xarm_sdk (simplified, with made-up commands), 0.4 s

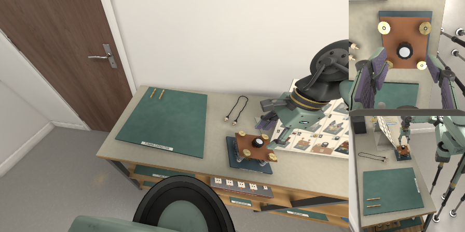R 494 -267 160, 0 0 -100, -100 3 0, 66. Base. Camera 234 12 494, 67 10 -74, 15 -99 0
arm.set_servo_cartesian([494.2, -266.8, 160.2, -179.7, -0.1, -91.6])
arm.set_gripper_position(469)
base.move(0.0, 0.0, 0.0)

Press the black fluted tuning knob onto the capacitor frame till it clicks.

arm.set_servo_cartesian([461.4, -264.3, 210.5, -179.9, -0.1, -91.6])
arm.set_gripper_position(640)
base.move(-0.1, -0.1, 0.0)
